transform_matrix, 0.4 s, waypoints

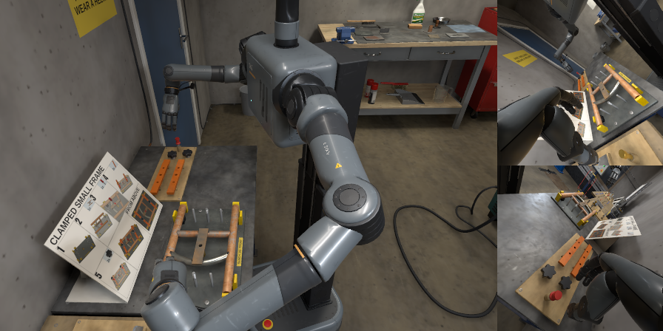R 367 -553 161, 12 -15 -98, 31 94 -11, 44, tips 17 16 123, 26 78 124, 6 77 124, -15 78 121. L 465 383 248, 23 -25 -94, 19 96 -21, 80, tips 17 1 124, 28 -95 125, 6 -95 125, -17 -95 121. Base. Camera 403 847 912, -21 -77 -60, -96 29 -3
right matrix: -0.942 0.311 0.124 0.367 0.292 0.944 -0.151 -0.553 -0.164 -0.106 -0.981 0.161; gripper: 0.044; thumb: 0.017 0.016 0.123; index: 0.026 0.078 0.124; middle: 0.006 0.077 0.124; ring: -0.015 0.078 0.121
left matrix: -0.954 0.194 0.228 0.465 0.134 0.958 -0.253 0.383 -0.267 -0.211 -0.940 0.248; gripper: 0.080; thumb: 0.017 0.001 0.124; index: 0.028 -0.095 0.125; middle: 0.006 -0.095 0.125; ring: -0.017 -0.095 0.121
base: 0.000 0.000 0.000

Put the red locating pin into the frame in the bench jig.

right matrix: -0.951 0.310 -0.017 0.369 0.310 0.951 0.001 -0.558 0.017 -0.004 -1.000 0.077; thumb: 0.017 0.016 0.124; index: 0.026 0.078 0.125; middle: 0.006 0.078 0.124; ring: -0.016 0.078 0.121
left matrix: -0.954 0.194 0.228 0.465 0.134 0.958 -0.253 0.382 -0.267 -0.211 -0.940 0.248; thumb: 0.017 0.001 0.123
